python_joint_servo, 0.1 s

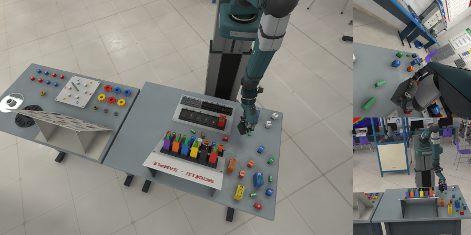R joints -7 60 124 -42 -16, 494 59 114, 5 -16 -99, 94 33 0, 32, tips 14 13 124, 16 76 125, 6 45 65. Torso joints 857. Base. Camera 1026 -186 1044, -51 -10 -86, -11 99 -5
arm.servo_j([-0.121, 1.044, 2.172, -0.739, -0.272])
arm.gripper.move(0.032)
arm.move_thumb(0.014, 0.013, 0.124)
arm.move_index(0.016, 0.076, 0.125)
arm.move_middle(0.006, 0.045, 0.065)
torso.move(0.857)
base.move(0.000, 0.000, 0.000)

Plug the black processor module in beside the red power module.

arm.servo_j([-0.026, 0.910, 2.303, -0.737, -0.227])
arm.gripper.move(0.017)
arm.move_thumb(0.016, 0.036, 0.120)
arm.move_index(0.018, 0.055, 0.120)
arm.move_middle(0.006, 0.045, 0.063)
